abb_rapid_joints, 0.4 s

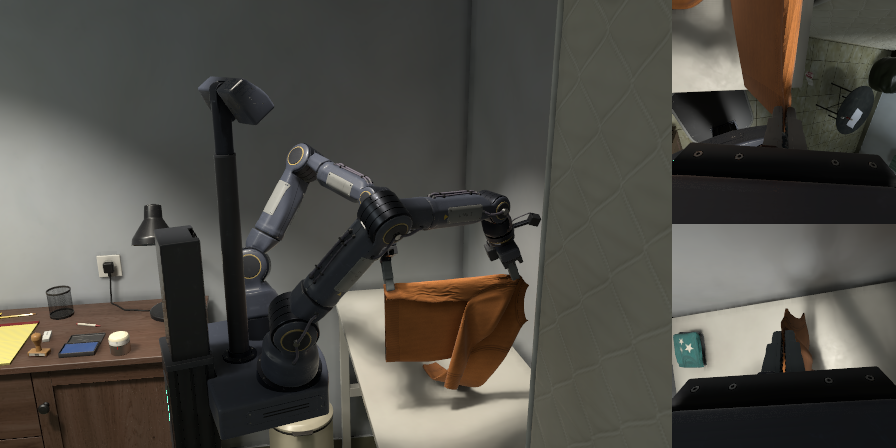R joints 12 30 22 70 -28 56 29, 637 -242 1121, 46 14 -88, -25 -93 -28, 3. L joints -18 36 45 95 -23 56 54, 329 -157 1108, -5 -45 -89, -23 -86 45, 4. Torso joints 532. Base. Camera -303 -1446 1702, 34 89 -29, 93 -36 -3
T_ROB_R: MoveAbsJ [11.9,30.5,22.2,70.1,-27.9,56.5,29.1], vmax, fine, tool0;
T_ROB_R: g_MoveTo 3.1;
T_ROB_L: MoveAbsJ [-17.5,36.0,45.0,94.9,-22.5,55.7,54.4], vmax, fine, tool0;
T_ROB_L: g_MoveTo 3.6;
Set_torso [532.5];
Set_base [0.0,0.0,0.0];

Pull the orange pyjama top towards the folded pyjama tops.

T_ROB_R: MoveAbsJ [14.2,26.7,24.2,65.3,-23.1,61.8,24.9], vmax, fine, tool0;
T_ROB_R: g_MoveTo 0.0;
T_ROB_L: MoveAbsJ [-19.1,34.3,47.4,89.7,-18.7,57.8,54.9], vmax, fine, tool0;
T_ROB_L: g_MoveTo 0.0;
